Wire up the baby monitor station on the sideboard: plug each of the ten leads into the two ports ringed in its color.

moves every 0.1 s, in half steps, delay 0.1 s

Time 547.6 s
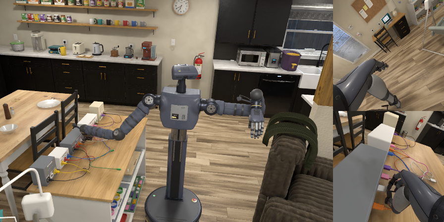C525 R337794720467594504531507595000t515539606i520555609m507545562r490543556l478541551e418742662 L630685582499600500514500599096t515512623i521394624m504394625r487393622l472396602e666686658

R499502503
R506502501
R507502500
R507500500
R507500500
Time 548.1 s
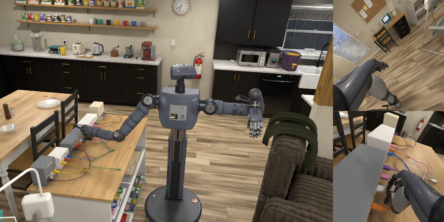C525 R337795720466594504530507595000t516538607i520554609m507545562r490543556l478541551e421743660 L628684582500600500514500599096t515512623i521394624m504394625r487393622l472396602e666686658

hold
Rt502509494i501491494
Rt501507496i500494496r500500499
Rt501506497i500495497
Rm500500501
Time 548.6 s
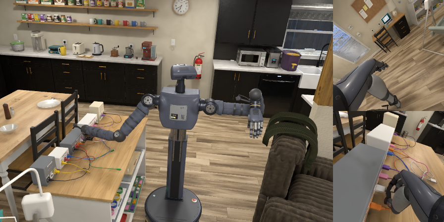C525 R338795720466594504530507595000t516537607i519552608m507545562r490543556l478541551e421743660 L628684582500600500514500599096t515512623i521394624m504394625r487393622l472396602e666686658

Ri501495497
R504500499r500500501
hold
R504500499
hold
Rt501507496i501494497r500500499
Rt502508495i502493496
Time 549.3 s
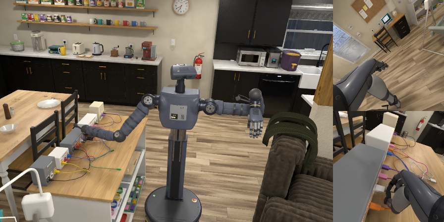C525 R338795720466594504530507595000t517537607i519552608m507545563r490543557l478541551e421743660 L628684582500600500514500599096t515512623i521394624m504394625r487393622l472396602e666686658

Rt501507496i501494497r499500500
R502500499t501502497i500501498m500499505r500499502l501498502
R499500498t501495500i498508499m499499508r500498507l500499504
Rt500493500i498511500m499501508r500498508l501499505
R500496500t500493501i498510501m500501504l501499504
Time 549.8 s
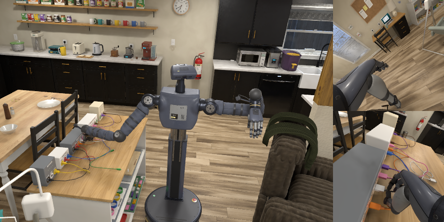C525 R339795720466594504530507595000t518536606i519556607m506544569r490541560l478540554e421743660 L628684582500600500514500599096t515512623i521394624m504394625r487393622l472396602e666686658

R503492501t500497500m500500502r500500504l500500502
R509484499i500501500l500500502
R517474496m500500501l500500502
R527464494500498500500m500500501
R538460492501494502500
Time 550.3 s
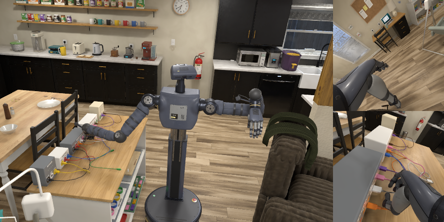C525 R341791719466594504530507595008t518531607i518563608m506544572r490540566l478539558e423743658 L628684582500600500514500599096t515512623i521394624m504394625r487393622l472396602e666686658

R543462489501486502500m500499501l501500501
R543470489502476503500m500499501
R537480487503464505500
R531492485506452506500
R523498485507444507500
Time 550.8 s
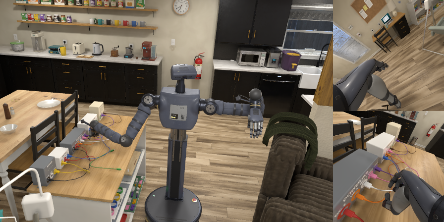C525 R352783716463593498508505600008t518531607i518563608m506543574r490540566l479539559e434746649 L628685582500600500514500599096t515512623i521394624m504394625r487393622l472396602e666686658

R520500487507440507500
R518502488509440506500
R516504487508440504500
R513504487507438503500
R513502487507438503500e553548580
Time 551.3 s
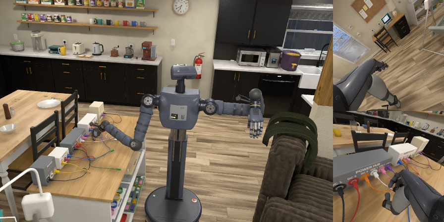C525 R356783712463591484455497589008t518531607i518563608m506543574r490540566l479539559e451758655 L629685582500600500514500599096t515512623i521394624m504394625r487393622l472396602e666686658

R514502486507438503500
R514502486506438501500
R514500486506436498500
R516500485506436498500
R516500485503438498500
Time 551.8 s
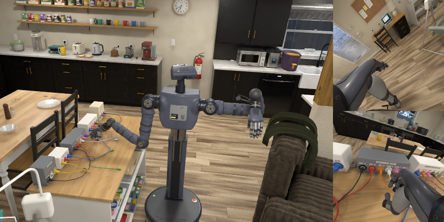C525 R361783708475593472414492550008t518531607i518563608m506543574r490540566l479539559e462768677 L629684582500600500514500599096t515512623i521394624m504394625r487393622l472396602e666686658

R516500485503438498500
R514498486505436497500
R516498485504436495500
R516498485503438493500e479488566
R516498485503438493500
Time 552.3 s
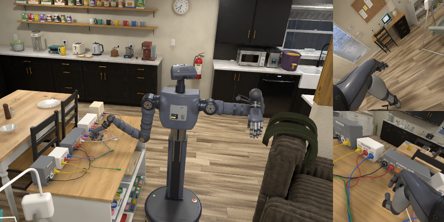C525 R367783703496595468400494494008t518531607i518563608m506543574r490540566l479539559e464768701 L628684582500600500514500599096t515512623i521394624m504394625r487393622l472396602e666686658

R516498485502438496500
R518498483501438494500
R519498485501438494500
R517496486499438496500
R518498483498440494500e456478531
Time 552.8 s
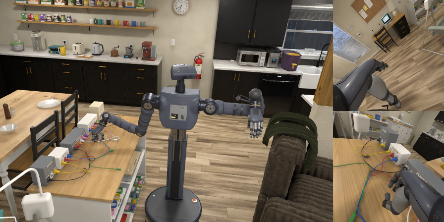C525 R372782700517595475419499441008t518531607i518563608m506543574r490540566l479539559e456763716 L628685582500600500514500599096t515512623i521394624m504394625r487393622l472396602e666686658

R517498482498440494500e458472538
R516498485497444495500e463464556
R514498488497452495500e468456564
R512500492497462495500e473462549
R508500494498474497500e479472530
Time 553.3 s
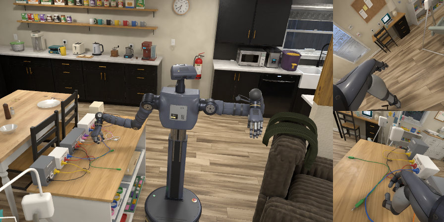C525 R377782696532594486458500409008t518531607i518563608m506543574r490540566l479539559e446755728 L628684582500600500514500599096t515512623i521394624m504394625r487393622l472396602e666686658

R504500495499486498500e488486515
hold
hold
hold
hold
B497500500
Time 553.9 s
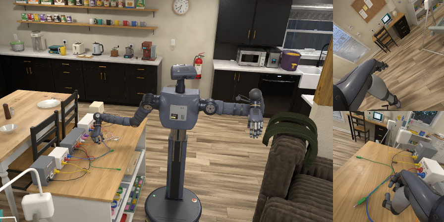C525 R378782695534593488467500406008t518531607i518563608m506543574r490540566l479539559e443751733 L628684582500600500514500599096t515512623i521394624m504394625r487393622l472396602e666686658

B487500500
B472500500
B458500500
B448500500
B442500500
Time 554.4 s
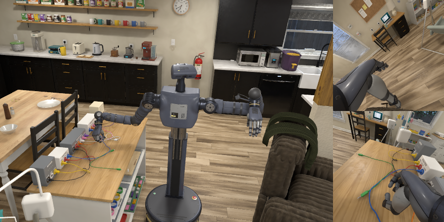C525 R379782704534593488467501406008t518531607i518563608m506543574r490540566l479539559e445751743 L630685590500600501514499599096t515512623i521394624m504394625r487393622l472396602e667686669

B439500500
B440500500
B445500500
B454500500
B466500500
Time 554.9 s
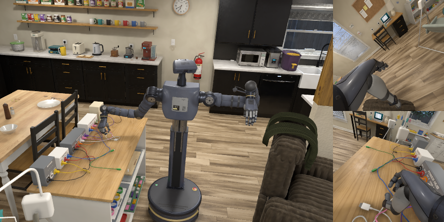C525 R384782737534593488467500406008t518531607i518563608m506543574r490540566l479539559e449751773 L635684623500600500514500599096t515512623i521394624m504394625r487393622l472396602e672686699

B479500500
hold
hold
hold
hold
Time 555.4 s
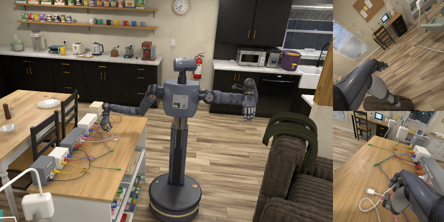C525 R385782746534593488466500406008t518531607i518563608m506543574r490540566l479539559e451751783 L636684633500600500514500599096t515512623i521394624m504394625r487393622l472396602e673686709

hold
R507506500499498498500
R516516492499496498500
R529528483499494498500
R537536480498492497500
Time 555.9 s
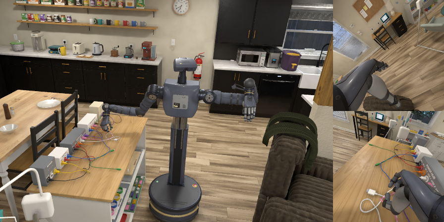C525 R387783746535593488468500405008t518531607i518563608m506543574r490540566l479539559e451752783 L636684633500600500514500599096t515512623i521394624m504394625r487393622l472396602e673686709

R532540483498492497500
R524542489498494497500
R513544494
R505546497
R500540500
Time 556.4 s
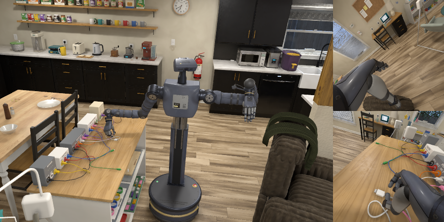C525 R394794742538592489473499404008t518531607i518563608m506543574r490540566l479539559e457755781 L636684633500600500514500599096t515512623i521394624m504394625r487393622l472396602e673686709

R500534500
R500526500
R500520500
R500512500
R500508500
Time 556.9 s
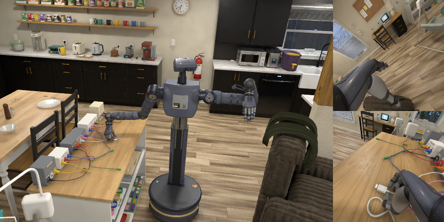C525 R394802742538592489473499404008t518531607i518563608m506543574r490540566l479539559e457756779 L636684633500600500514500599096t515512623i521394624m504394625r487393622l472396602e673686709

R500504500
R500502500
Rt500504500i500496500
Rt500505500i501495500
Ri501495500
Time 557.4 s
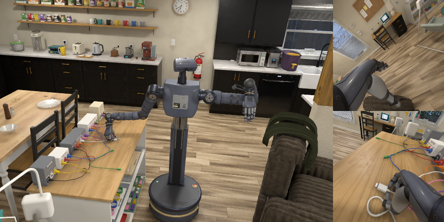C525 R394803742538592489473499404005t518532607i518561608m506543574r490540566l479539559e457756779 L636684633500600500514500599096t515512623i521394624m504394625r487393622l472396602e673686709

Ri501495500
Ri500495500
Rt499500500i500495500
Rt499500499i500498499
Rt500503498i501496498m500500497r500500497l500500498
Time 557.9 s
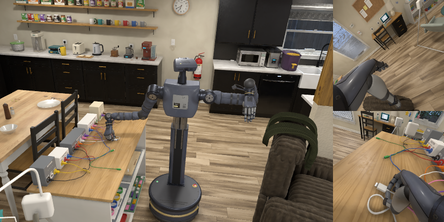C525 R394803742538592489473499404000t518535607i519555608m506543574r490540566l479539559e457756779 L636685633500600500514500599096t515512623i521394624m504394625r487393622l472396602e673686709

Rt500504498
R500498500t500502499i500498499m500500497r500500497l500500497
R500494500m500500497r500500497
R500490500l500501498
R500488500r500501498
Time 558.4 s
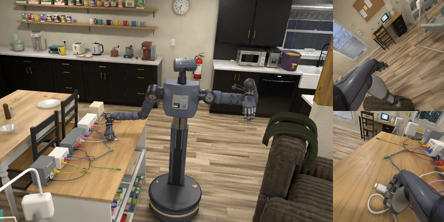C525 R394803742538592489473499404000t518536605i519553607m506543570r490540562l479539556e457756779 L636684633500600500514500599096t515512623i521394624m504394625r487393622l472396602e673686709

R503482501
R506476498
R508472497
R511472498
R511476498
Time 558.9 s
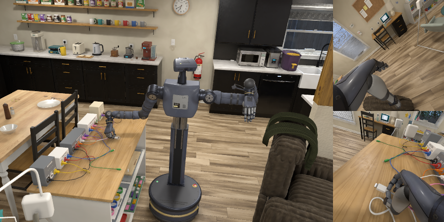C525 R396797741538592489473499404000t518536605i519553607m506543569r490541561l479540555e458756781 L636684633500600500514500599096t515512623i521394624m504394625r487393622l472396602e673686709

R509480499i500498500
R504488499
Rt500502500i500498499
hold
hold
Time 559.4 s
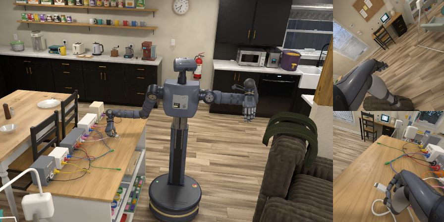C525 R397794741538592489473499404000t518536606i519553608m507543569r490541561l479540555e459756782 L636684633500600500514500599096t515512623i521394624m504394625r487393622l472396602e673686709

hold
hold
hold
R508500490503508505500
R515502478507516510500
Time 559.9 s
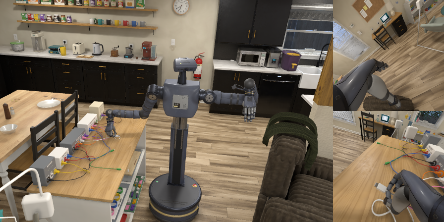C525 R397794741538592489473499404000t518536606i519553608m507543569r490541561l479540555e459756782 L636684633500600500514500599096t515512623i521394624m504394625r487393622l472396602e673686709

R524506467510526515500e567526478
R530508459512534518500i500499500
R533508452512538521500t500501500
R532508450513538523500i500498500m500501499e590516477
R530510454512536521500t500502499i500498499r500500499l500500499e581502492
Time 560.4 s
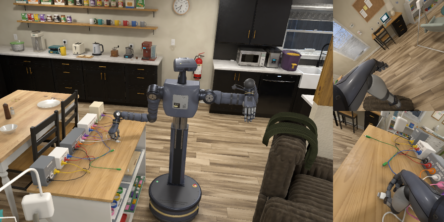C525 R403796731519598490447502415000t518538606i519552607m507543569r490541561l479540555e477762776 L636685633500600500514500599096t515512623i521394624m504394625r487393622l472396602e673686709

R527510461510532519500t500503499i500497499m500501498r500501498e567494504
R518516473506520513500t500504499m500500498l500500498e544492505
R509522485503510505500t500502500i500499500r500501498e522494505
R502516496i500498499m500499500r499500500e506496506
R500508500500500500500m500500501r500499501l501500501
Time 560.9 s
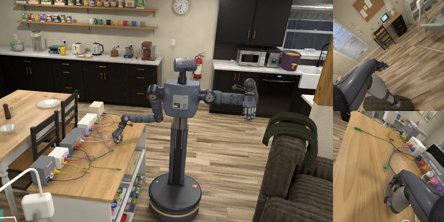C525 R408800723506600494431500428000t518539606i519551607m507544566r490542559l478540553e492761776 L636685633500600500514500599096t515512623i521394624m504394625r487393622l472396602e673686709

Rt500502499
Rm500500501
R500498500m500500501r500500501
R496494505499496498500t500499500i500501500m500500502r500500502l500500502e487494516
R489488509497492495500t500495500i499508500m500500505r500499503l501498503e468486535
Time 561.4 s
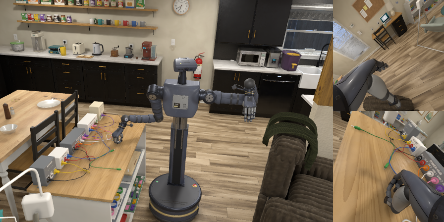C525 R408800723506600494431500427000t517539606i519551607m507544567r490541560l479540554e492761776 L636685633500600500514500599096t515512623i521394624m504394625r487393622l472396602e673686709

R482484519493486490500t500492500i498512500m500500505r500498504l501498503e447476554
R476480525491478487500m499500505l500499503e433472554
R470484534491472482500r500500502
R465488538488470479500i500502500r500500502
R462494537486468478500m500500501r500501501l500500501
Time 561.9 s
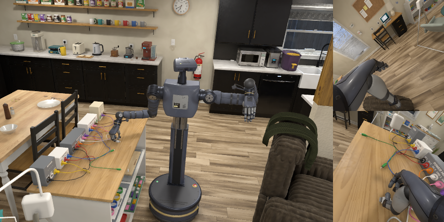C525 R403796730519598490446502416007t517531606i518563608m506544574r490540565l479539559e478755788 L636684633500600500514500599096t515512623i521394624m504394625r487393622l472396602e673686709

R464496536487468480500
R473496528490476485500
R482496519493484490500
R492498510497492495500
R498500504499496498500
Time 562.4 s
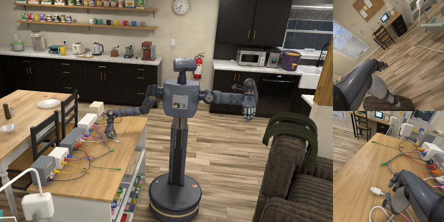C525 R396794737535593487466500406008t517531606i518563608m506544574r490540566l479539559e459750791 L636684633500600500514500599096t515512623i521394624m504394625r487393622l472396602e673686709

hold
hold
hold
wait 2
R504508499
R508518497500502500500
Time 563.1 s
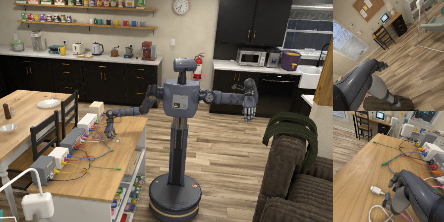C525 R396795737536593487467500406008t517531606i518563608m506544574r490540566l479539559e458749791 L636684633500600500514500599096t515512623i521394624m504394625r487393622l472396602e673686709

R511528498
R511534498501502502500
R511530498
R509522496
R506516498
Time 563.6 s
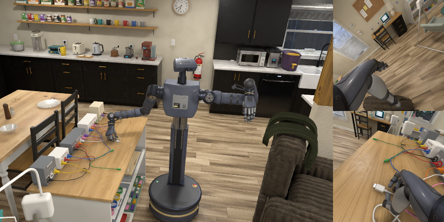C525 R398801736535593487465500406008t517531606i518563608m506544574r490540566l479539559e461751789 L636684633500600500514500599096t515512623i521394624m504394625r487393622l472396602e673686709

R504512499
hold
hold
Rt500504500i500496500
hold
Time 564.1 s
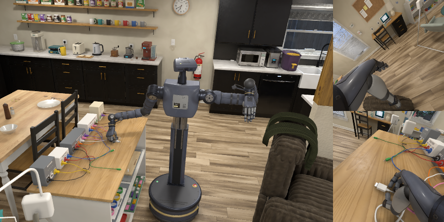C525 R399804736535593487466500406007t517531606i518563607m506544574r490540566l479539559e462752789 L636684633500600500514500599096t515512623i521394624m504394625r487393622l472396602e673686709

Ri500495500
Rt500503500i501495500
hold
Ri501495500
Rt500502500i500495500
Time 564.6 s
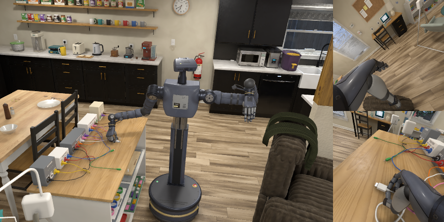C525 R399804736535593487466500406000t518535606i519557608m506543574r490540566l479539559e462752789 L636685633500600500514500599096t515512623i521394624m504394625r487393622l472396602e673686709

Rt500502500
Rt500499500i499500500
Rt500502499i501497499m500500499l500501499
Rt500503498i501496498m500500497r500500497l501500497
R501500502
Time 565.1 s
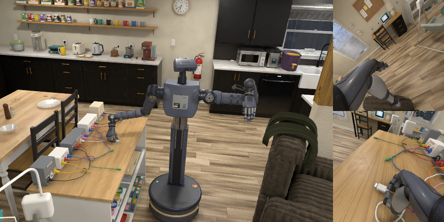C525 R399804736535593487466500406000t518536606i519553608m506543574r490540565l479539559e462752789 L636685633500600500514500599096t515512623i521394624m504394625r487393622l472396602e673686709

R501496502m500500497r500500497l501500497
R500492500t500503499m500500497r500500497l500500498
R502488499t500502499i500498499m500500497l500501498
R508484497m500500497r499501498
R514482496
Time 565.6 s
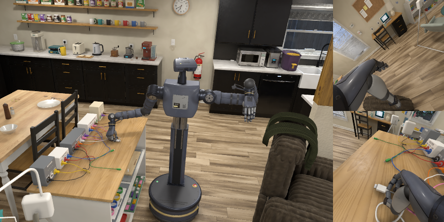C525 R400802736535593487465500406000t518536606i519553608m506544569r491540561l479540555e463752789 L636684633500600500514500599096t515512623i521394624m504394625r487393622l472396602e673686709

R519482492
R521484491
R514490493
hold
hold
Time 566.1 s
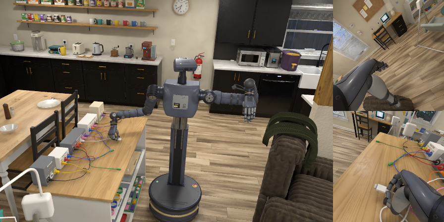C525 R404798734535593487465500406000t518536606i519553608m506544567r490541560l479540554e466751791 L636685633500600500514500599096t515512623i521394624m504394625r487393622l472396602e673686709

R500500500
hold
hold
hold
R500498500500508500500
R499498496499518498500
